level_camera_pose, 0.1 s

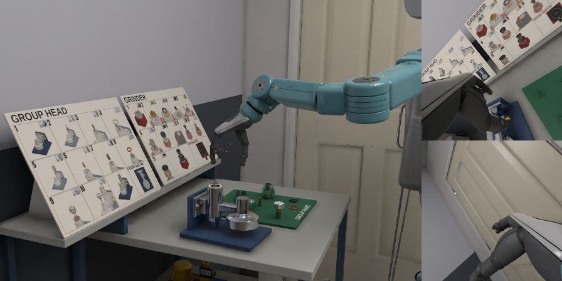R 793 122 1955, -94 1 34, 31 -32 89, 96, tips 15 -12 123, 21 106 124, 4 106 125. L 51 296 1279, 0 100 0, 98 0 -22, 43, tips 15 -8 124, 15 -89 125, 6 -44 74. Base. Camera 485, 0 19 98, 100 -1 0
R698531739406501534531468589096t500500500i500500500m500500500 L513574570500600500598500478043t500500500i500500500m500500500 B500500500

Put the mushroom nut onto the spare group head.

L520576582500600500593499463035t500493500i500502500
